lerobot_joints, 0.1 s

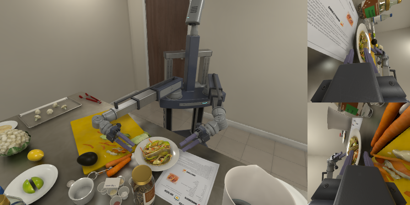R joints 50 161 147 69 -102 -16, 642 -538 955, 58 74 -34, -5 -39 -92, 30. L joints -22 93 121 65 -55 6, 681 -274 956, 25 -90 -34, -5 -37 93, 30. Torso joints 549. Camera 1238 -474 1533, -87 9 -48, 12 99 -3
{"right_j1.pos": 50.1, "right_j2.pos": 161.2, "right_j3.pos": 147.0, "right_j4.pos": 69.5, "right_j5.pos": -101.5, "right_j6.pos": -15.6, "right_grip.pos": 38, "left_j1.pos": -21.7, "left_j2.pos": 93.1, "left_j3.pos": 121.5, "left_j4.pos": 65.3, "left_j5.pos": -55.3, "left_j6.pos": 6.0, "left_grip.pos": 37, "t1.pos": 548.5}

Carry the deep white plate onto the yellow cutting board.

{"right_j1.pos": 48.6, "right_j2.pos": 158.8, "right_j3.pos": 144.6, "right_j4.pos": 67.5, "right_j5.pos": -99.5, "right_j6.pos": -16.8, "right_grip.pos": 38, "left_j1.pos": -23.0, "left_j2.pos": 98.9, "left_j3.pos": 127.1, "left_j4.pos": 62.4, "left_j5.pos": -54.4, "left_j6.pos": 7.4, "left_grip.pos": 37, "t1.pos": 548.6}
